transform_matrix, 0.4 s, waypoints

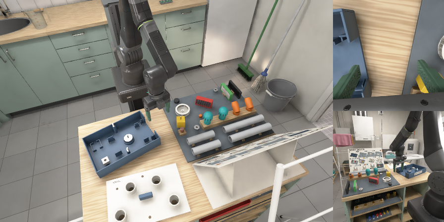R 472 31 84, 0 -1 -100, -20 98 -1, 90. Base. Camera 1084 -108 800, -64 19 -74, 33 94 -5
matrix: -0.980 -0.197 0.003 0.472 -0.197 0.980 -0.009 0.031 -0.002 -0.009 -1.000 0.084; gripper: 0.090
base: 0.000 0.000 0.000

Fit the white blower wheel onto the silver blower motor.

matrix: -0.986 -0.169 0.006 0.438 -0.169 0.986 0.001 0.169 -0.006 0.000 -1.000 0.052
